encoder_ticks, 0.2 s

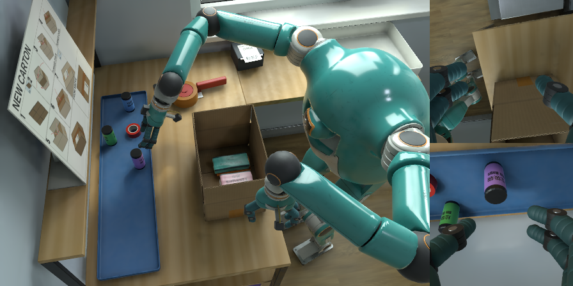R joints 103 70 -74 96 71 -72 -21, 648 -258 175, 49 -7 -87, 25 97 6, 54, tips 0 -36 145, 12 35 147, -12 35 147. L joints 117 76 -69 111 -71 99 36, 449 208 274, 1 1 -100, 88 -47 0, 72, tips 0 46 146, 12 -44 146, -12 -44 147. Torso joints 412. Base. Camera 726 508 1144, -23 -54 -81, -91 42 -2
3221,2849,1210,3144,2850,1224,1810,54,0,-36,145,12,35,147,-12,35,147,3383,2914,1268,3313,1245,3179,2455,72,0,46,146,12,-44,146,-12,-44,147,412,0,0,2048

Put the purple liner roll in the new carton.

3235,2795,1198,3057,2893,1157,1803,55,0,-36,145,12,35,147,-12,36,147,3383,2914,1268,3313,1246,3178,2455,73,0,46,145,12,-44,146,-12,-44,147,412,0,0,2048
